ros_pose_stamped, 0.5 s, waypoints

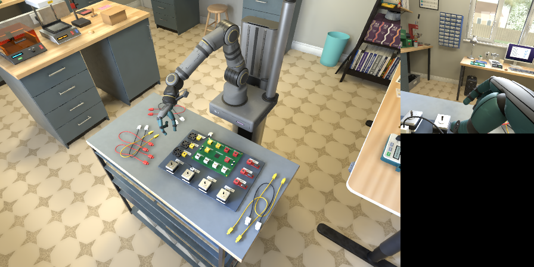R 558 -13 1024, 27 56 -78, 96 -24 15, 21, tips 12 16 105, 13 62 106, 5 37 62. Base. Camera 1009 553 1758, -51 -45 -73, -62 78 -5
pose: {position: {x: 0.5581, y: -0.0133, z: 1.0240}, orientation: {x: -0.730, y: -0.599, z: -0.298, w: 0.141}}
gripper: {position: 0.0206}
thumb: {thumb_x: 0.0121, thumb_y: 0.0163, thumb_z: 0.1049}
index: {index_x: 0.0132, index_y: 0.0622, index_z: 0.1056}
middle: {middle_x: 0.0054, middle_y: 0.0368, middle_z: 0.0623}
base: {forward: 0.0000, left: 0.0000, turn_left: 0.000}

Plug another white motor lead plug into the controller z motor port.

pose: {position: {x: 0.5081, y: 0.0083, z: 0.9940}, orientation: {x: -0.526, y: -0.803, z: -0.193, w: 0.203}}
gripper: {position: 0.0203}
thumb: {thumb_x: 0.0122, thumb_y: 0.0161, thumb_z: 0.1049}
middle: {middle_x: 0.0054, middle_y: 0.0368, middle_z: 0.0625}
base: {forward: 0.0000, left: 0.0001, turn_left: 0.000}
